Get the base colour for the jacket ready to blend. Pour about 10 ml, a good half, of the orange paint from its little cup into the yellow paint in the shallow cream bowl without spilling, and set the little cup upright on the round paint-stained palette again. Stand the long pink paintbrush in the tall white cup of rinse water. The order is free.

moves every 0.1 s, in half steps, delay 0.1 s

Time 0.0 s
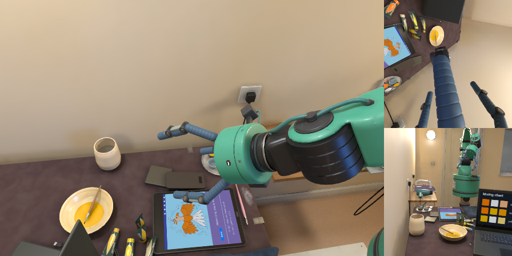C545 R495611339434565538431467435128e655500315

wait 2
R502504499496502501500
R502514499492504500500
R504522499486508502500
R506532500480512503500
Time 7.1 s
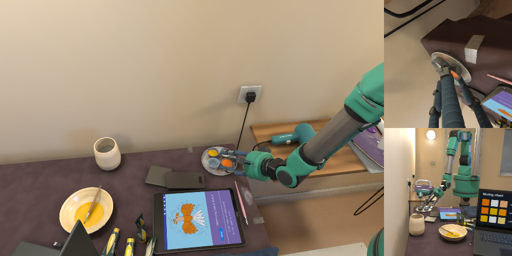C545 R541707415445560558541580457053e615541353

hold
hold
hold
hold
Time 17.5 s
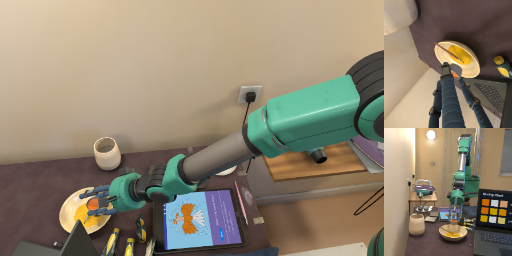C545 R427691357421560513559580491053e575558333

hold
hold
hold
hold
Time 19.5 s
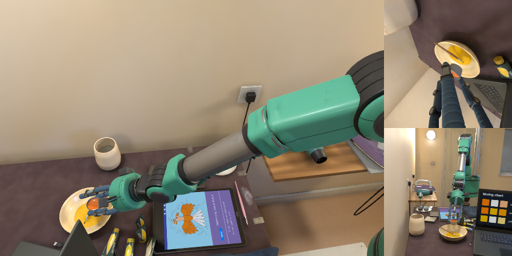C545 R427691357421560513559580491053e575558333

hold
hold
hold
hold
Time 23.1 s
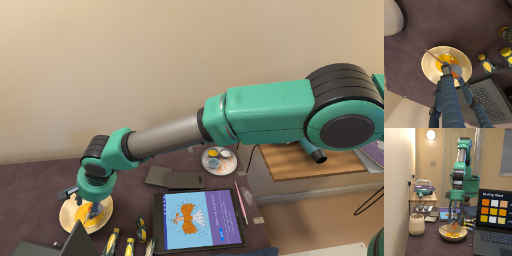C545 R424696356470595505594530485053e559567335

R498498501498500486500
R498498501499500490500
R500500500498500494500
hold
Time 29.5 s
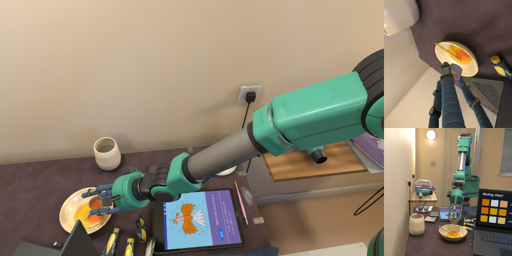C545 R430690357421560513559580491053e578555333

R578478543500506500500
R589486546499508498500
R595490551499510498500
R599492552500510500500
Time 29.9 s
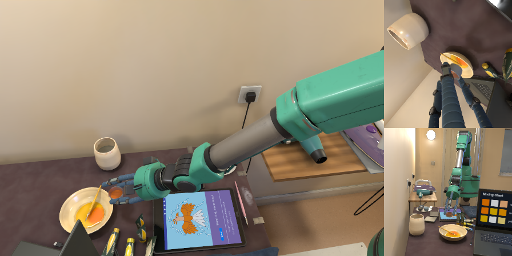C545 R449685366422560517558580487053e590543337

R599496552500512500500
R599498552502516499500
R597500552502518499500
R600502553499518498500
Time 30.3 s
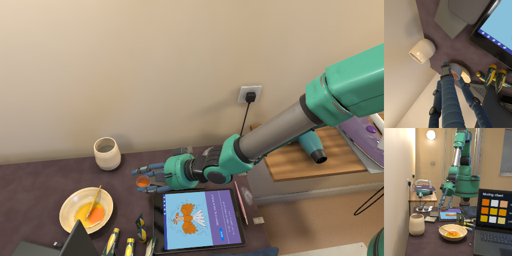C545 R467684376423559523557581483053e597537339

R600500553499520498500
R600498553502522499500
R599500552502522499500
R600502553502522499500
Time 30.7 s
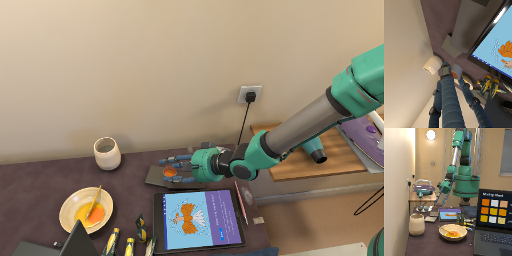C545 R491684388427559534554580474053e608530342

R600502553499524498500
R600508553499524498500
R600510553502524499500
R597516552502522499500
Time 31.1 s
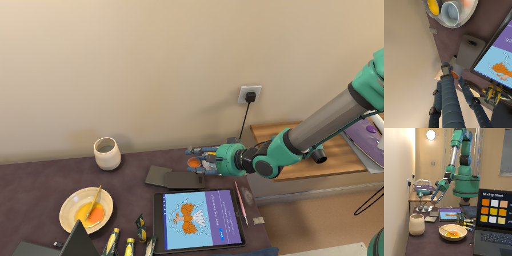C545 R510685397433560543550580467053e614527343

R597524550502522499500
R592534547502520499500
R582540542502518499500
R567542533499514498500
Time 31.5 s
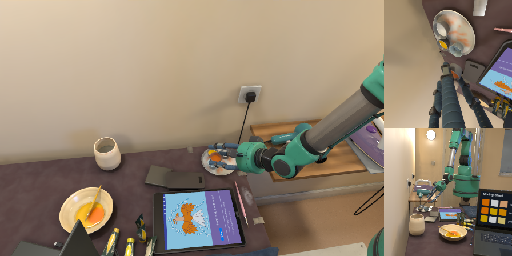C545 R530690408439559553544580460053e618528347

R549536526499510498500
R532526518
R519518509502504499500
R509510504
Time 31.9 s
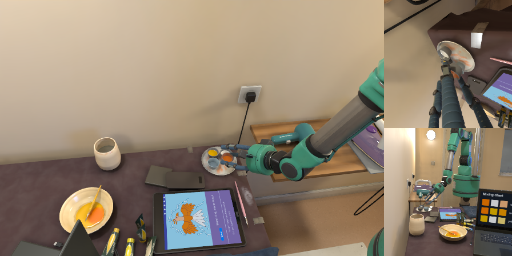C545 R541697413444560557542580457053e619532351

hold
hold
R500498500
hold
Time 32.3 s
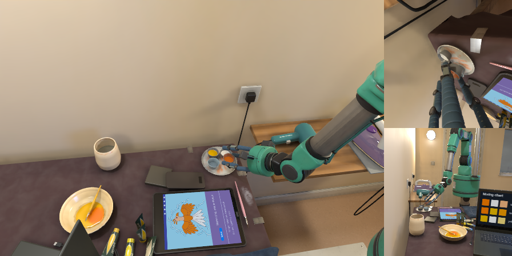C545 R542699414445560558542580457053e618533351

hold
hold
hold
hold
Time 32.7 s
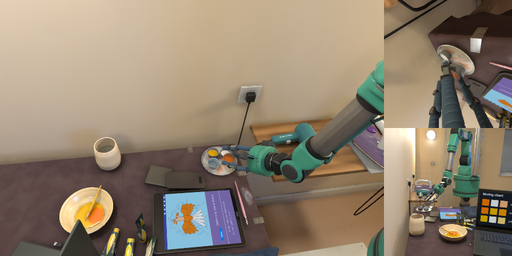C545 R542698414445560558542580457053e618533351

hold
hold
hold
hold
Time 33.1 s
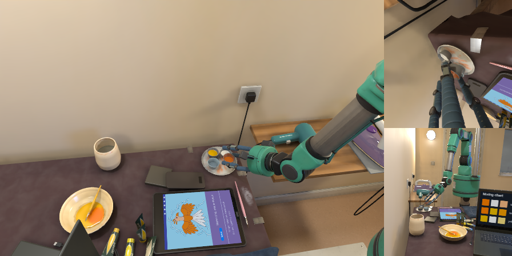C545 R542698414445560558542580457053e618533351

hold
hold
hold
hold
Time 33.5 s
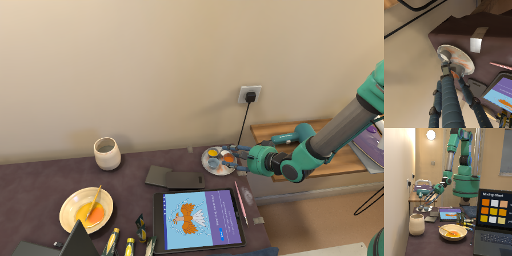C545 R542698414445560558542580457053e618533351

hold
hold
hold
hold
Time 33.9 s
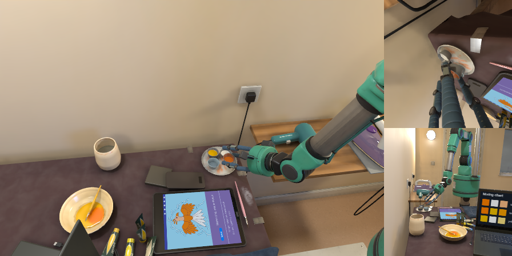C545 R542698414445560558542580457053e618533351

hold
hold
hold
hold
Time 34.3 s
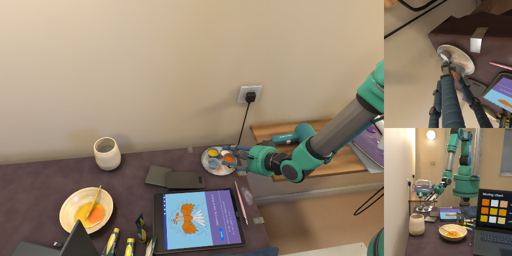C545 R542698414445560558542580457053e618533351

hold
hold
hold
hold
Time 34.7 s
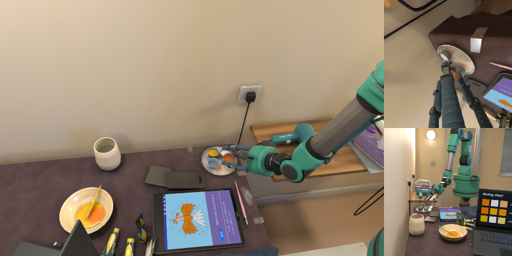C545 R542698414445560558542580457053e618533351

R498506501
R494514502
R494526502
R494530502
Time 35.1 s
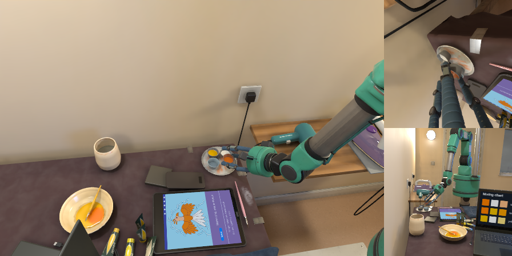C545 R542700414445560558542580457053e617534352

R496528501
R498520501
R502514499
R502512499500500500512
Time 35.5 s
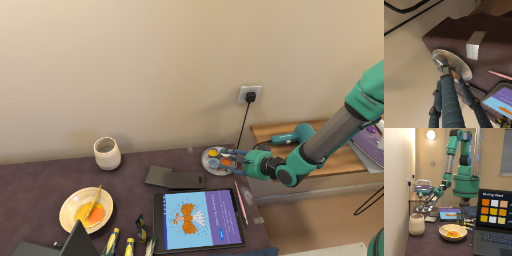C545 R541706414445560558541580457053e614539353

hold
hold
R500500500
hold
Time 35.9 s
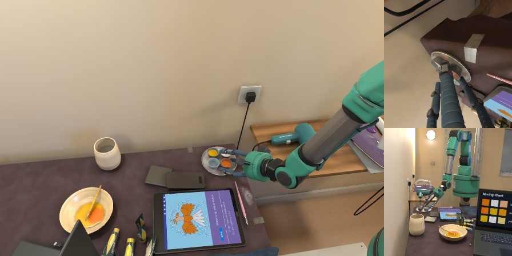C545 R541707414445560558541580457065e614541354

hold
hold
R503490497
R507480494
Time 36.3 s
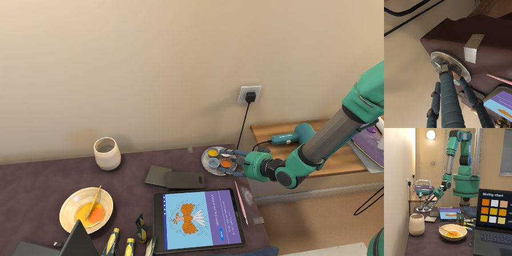C545 R541707414445560558541580457065e614541354

R509468489499496496500
R511464487497492490500
R511466487495486481500
R511476487491480475500
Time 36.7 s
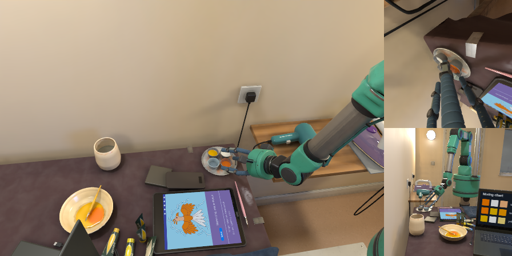C545 R543702412445562556545579458065e617534352

R509482487486478473500
R508484485484476473496
R506484486484474473500
R510490485486474473490
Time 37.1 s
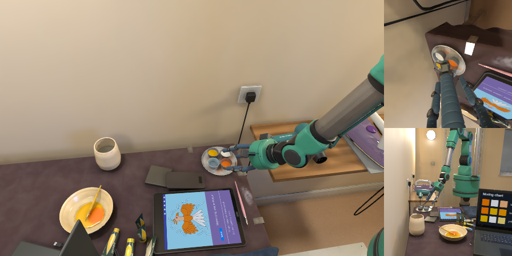C545 R544697409449575542564566461065e623523352

R510488485488476472500
R510490485490476472488
R510492485492476471500
R510496483494476471492
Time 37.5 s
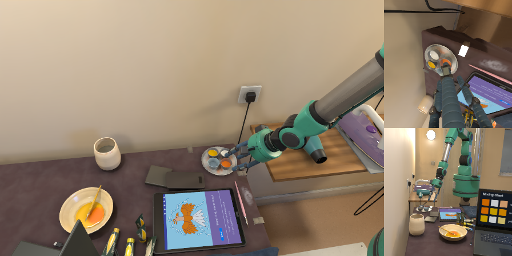C545 R547695406459587527582548470048e625517353

R506498484495478474500
R506500484494480479500
R506502484492482479493
R508502483492478477500
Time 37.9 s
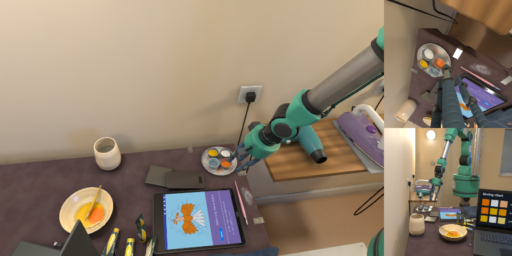C545 R549695402472594519593532483040e623514354

R508504483491476475496
R509510481491474475500
R508514483489474476500
R508518485487476477500
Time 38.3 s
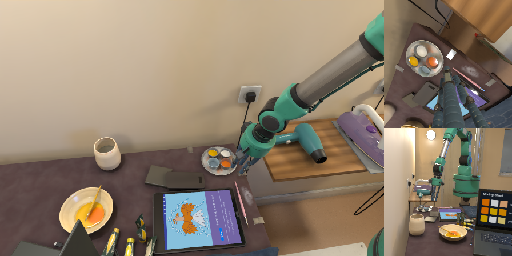C545 R550696399486599509599515498029e618514356

R506518490488478480500
R503518495492486488500
R501514498496492493500
R502508499
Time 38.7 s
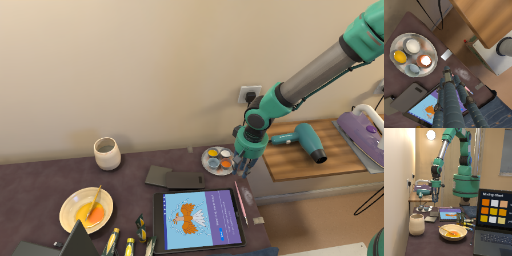C545 R551700397498600501599501512029e612518359

R500502500
hold
hold
R499508496
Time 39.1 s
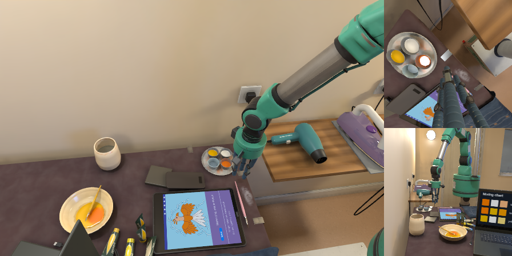C545 R552701396500600500599500514029e611520360

R500518494
R501534487
R500544484
R501544487
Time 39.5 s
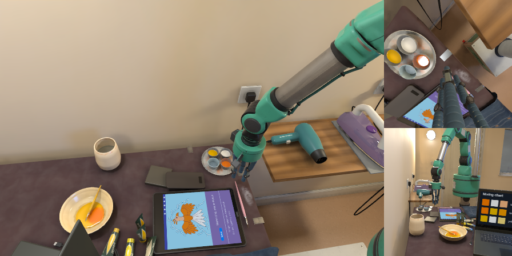C545 R552705395500600500599500514029e609522360

R500534494
R508522498
R512514497
R514508492
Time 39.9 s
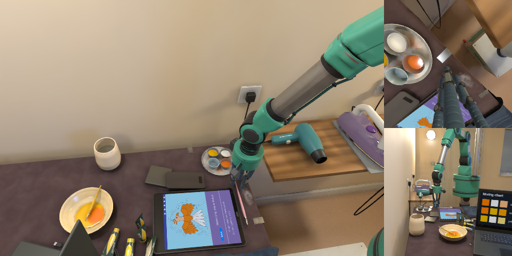C545 R552712393500600500599500514029e606527361

R515504486
R509500479
R506500476
R502500477
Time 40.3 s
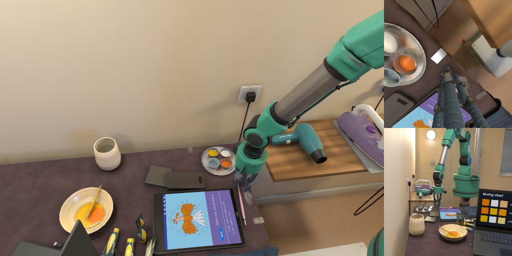C545 R555714390500600500599500514029e606527360

R504502476
R502502479
R501502481
hold
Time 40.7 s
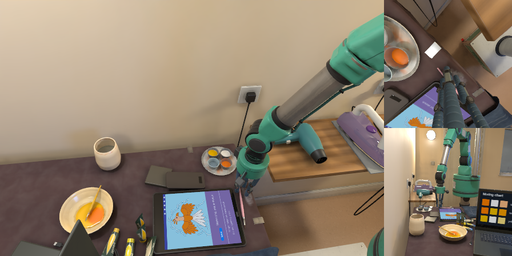C545 R555714386500600500599500514029e606526358

hold
R499502498500500500472
hold
hold
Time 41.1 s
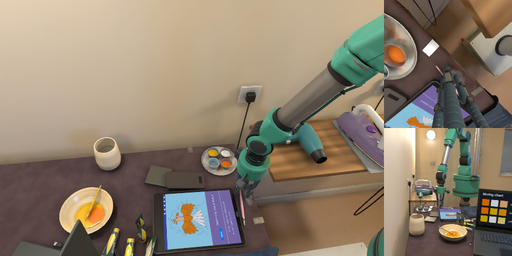C545 R556714384500600500599500514029e606525357

hold
hold
hold
hold
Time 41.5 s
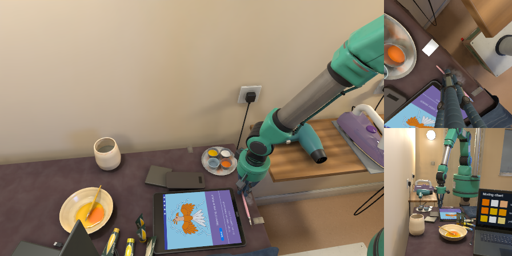C545 R556714384500600500599500514012e606526357

R500494500
R500486500
R500472500
R500460500
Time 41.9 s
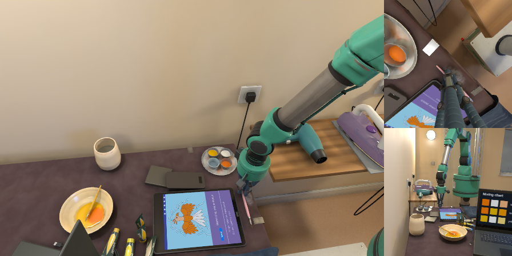C545 R555713384500600500599500514012e607525356

R500454500
R498456501
R500468500
R500482500
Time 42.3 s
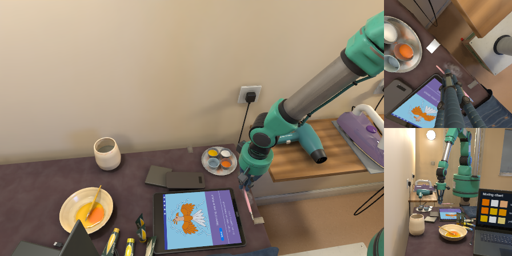C545 R555704384499600501599501514012e611518354

R500492500
hold
hold
R498490501
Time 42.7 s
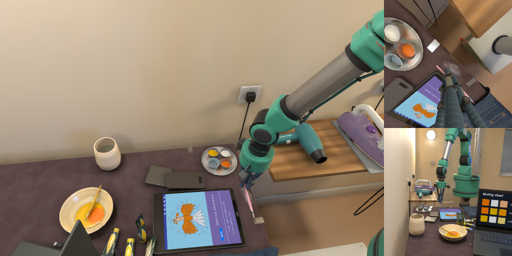C545 R555701384500600500599500514012e612517354

R494478502
R488460503500494500500
R483444505501488502500
R471424506504480505500
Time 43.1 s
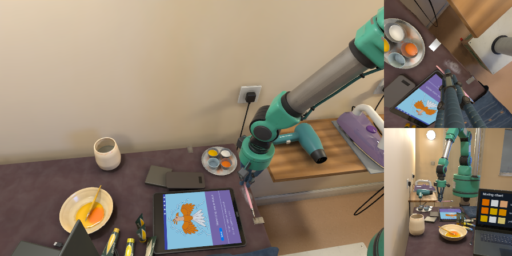C545 R554697385500600500599500515012e613514353

R462416506505472509500
R451420509507468511500
R445430513507466511500
R442440514509466510500
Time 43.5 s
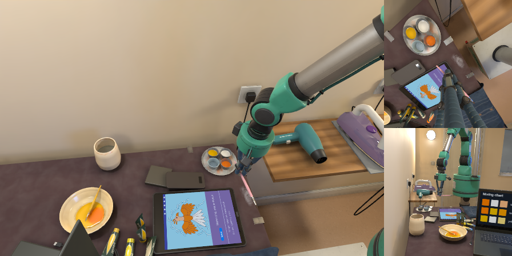C545 R546681386493600504594505534012e620505348

R437446513509466512500
R437454513511466511500
R433460514511466511500
R430464515511466511500
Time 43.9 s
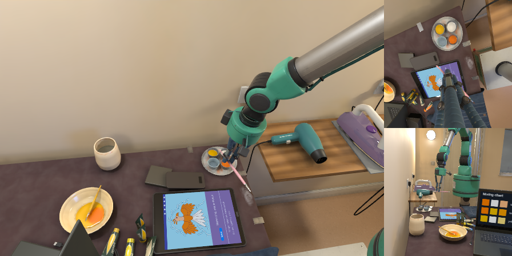C545 R532668389483598509580509559012e622502345

R430470515514468513500
R428474516516468512500
R423476515516468512500
R417478516516468514500
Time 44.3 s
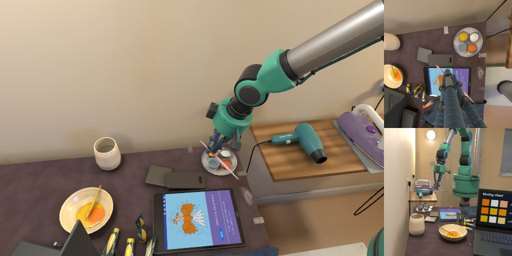C545 R518662392474596513565508576012e620502345

R415476517516470514500
R410472519519472516500
R402472521519474518500
R398474522516482520500
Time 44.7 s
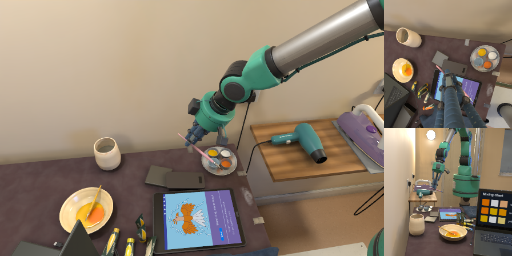C545 R497657397461590518544501590012e613506346

R394476523513492523500
R392480521508498523500
R391482519508498523500
R392486521508498523500
